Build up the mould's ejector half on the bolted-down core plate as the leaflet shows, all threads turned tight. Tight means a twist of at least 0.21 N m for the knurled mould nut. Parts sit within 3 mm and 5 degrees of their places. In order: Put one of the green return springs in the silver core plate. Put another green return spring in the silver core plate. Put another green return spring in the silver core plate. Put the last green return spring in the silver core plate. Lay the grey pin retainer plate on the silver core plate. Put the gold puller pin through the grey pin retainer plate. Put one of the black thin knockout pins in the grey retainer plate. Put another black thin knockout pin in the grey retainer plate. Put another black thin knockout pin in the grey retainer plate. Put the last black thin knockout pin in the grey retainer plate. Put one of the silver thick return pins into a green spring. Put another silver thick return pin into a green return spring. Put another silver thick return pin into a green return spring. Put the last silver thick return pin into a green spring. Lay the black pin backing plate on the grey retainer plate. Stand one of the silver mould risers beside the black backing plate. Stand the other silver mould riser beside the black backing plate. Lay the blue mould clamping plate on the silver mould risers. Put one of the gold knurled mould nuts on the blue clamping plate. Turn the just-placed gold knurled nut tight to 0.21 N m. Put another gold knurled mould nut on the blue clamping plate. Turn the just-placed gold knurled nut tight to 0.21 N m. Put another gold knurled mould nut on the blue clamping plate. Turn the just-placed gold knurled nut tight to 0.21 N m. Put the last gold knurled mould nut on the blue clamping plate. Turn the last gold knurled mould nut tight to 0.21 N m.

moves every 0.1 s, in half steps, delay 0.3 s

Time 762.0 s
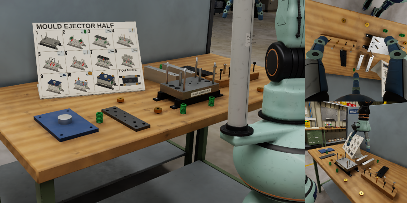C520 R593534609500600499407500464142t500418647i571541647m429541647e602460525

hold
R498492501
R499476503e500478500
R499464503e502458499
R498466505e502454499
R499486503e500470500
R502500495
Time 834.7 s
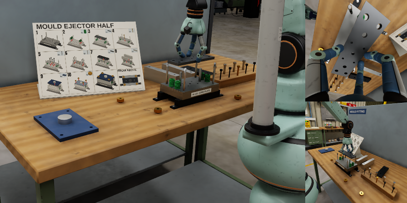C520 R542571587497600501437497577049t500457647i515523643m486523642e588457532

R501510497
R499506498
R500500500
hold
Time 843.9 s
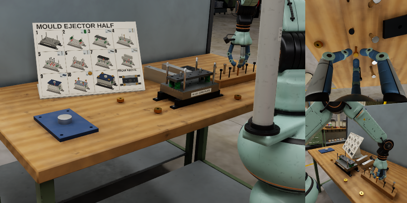C520 R603590644501600499499501600024t500480647i517510647m483510646e603479574

Rt500505500i496497500m504498500
hold
Rt500505500i495497500m504498500
Rt500504500i496498500m504497500
Rt500507497i491495496m508495496
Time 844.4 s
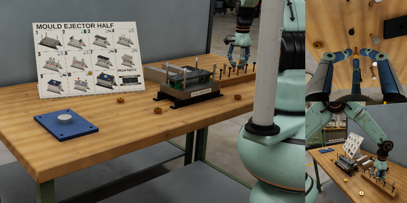C520 R603591644501600499499501600020t500482647i516509647m484509647e603479574

Rt500502500i498499500m502499500
R500486500t500504498i494497497m505497497
R500462500t500508496i489494494m510494494
R498436497500496500500t500510495i487492492m512493493
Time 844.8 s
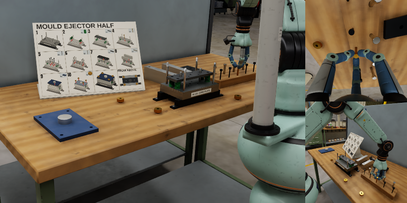C520 R603591644501600499499501600011t500487646i511507647m488507646e603479574

R494414494499490498500t500508496i489493493m511494494
R482406485499484498500t500508496i489494493
R465406467498480501500m511493494
R445418448498478501500t500509495i488494493
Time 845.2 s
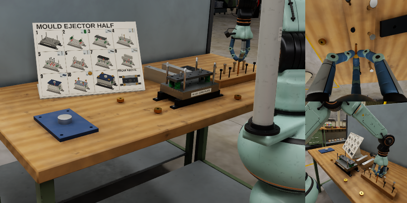C520 R602581644501600499496501600009t500488646i510506646m489507646e603476570

R430436434497476499500
R421458425497476499500i488493493m512493493
R418478425497478499500t500510495i487493492
R413488420498478501500i486492492m513492492
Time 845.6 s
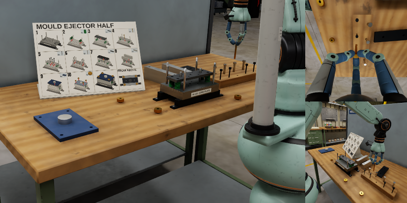C520 R593562635501600499481501598008t500488646i510506646m489506646e601467558

R413498419498478501500m514492492
R415502419498478501500
R413502419498476501500
R420502424498478501500
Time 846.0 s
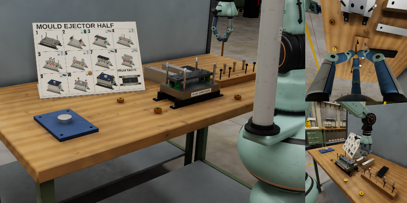C520 R576557618502600499465501594008t500488646i510506646m489506646e596460544

R430502434498482501500
R440504447498484501500m512492492
R448506453498486501500
R456510458498488501500
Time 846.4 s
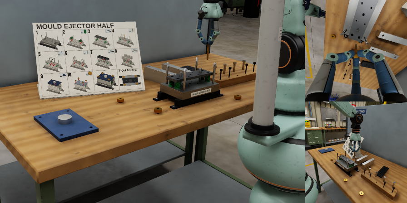C520 R558557601503600500449502586008t500488646i510506646m489506646e593456534

R459518461498488501500
R468530468498490501500
R479542480498494501500
R491538489
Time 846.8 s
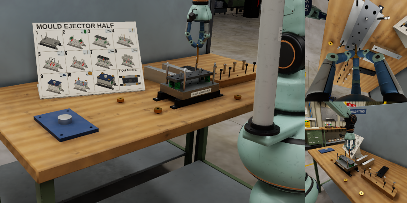C520 R547559591503600499441502580008t500488646i510506646m489506645e592456530

hold
R500502500
hold
hold
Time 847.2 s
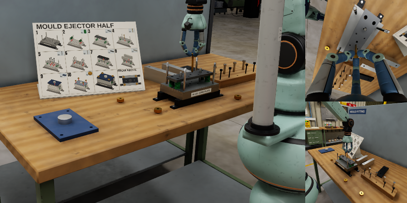C520 R544567587503600499438503578008t500488646i510506646m489506645e588457532

hold
R493502492
R488506484
R490506487
R495504496
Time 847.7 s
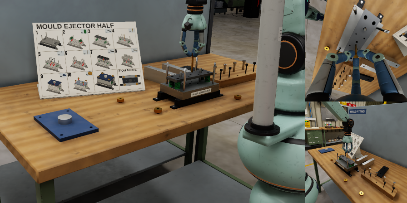C520 R544567587503600499438503578008t500488646i510506646m489506645e588457532

R501504502
R502506503
R500506500
R499506498
